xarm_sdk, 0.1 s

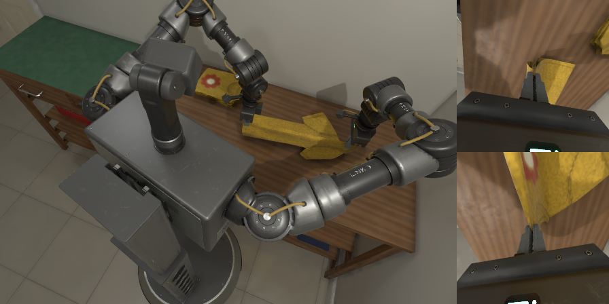R 582 -349 130, 6 2 -100, 92 38 6, 4. L 436 10 131, 5 2 -100, 93 37 5, 3. Base. Camera -163 -285 942, 46 28 -84, 58 -81 4
right.set_servo_cartesian([581.5, -348.5, 130.4, 176.5, -0.1, 112.4])
right.set_gripper_position(31)
left.set_servo_cartesian([436.1, 10.1, 131.0, 176.9, 0.1, 111.9])
left.set_gripper_position(27)
base.move(0.0, 0.0, 0.0)

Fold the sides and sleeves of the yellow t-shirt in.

right.set_servo_cartesian([569.4, -353.2, 116.1, 174.7, -0.4, 112.4])
right.set_gripper_position(7)
left.set_servo_cartesian([423.9, 5.4, 115.8, 174.8, 0.1, 111.9])
left.set_gripper_position(7)
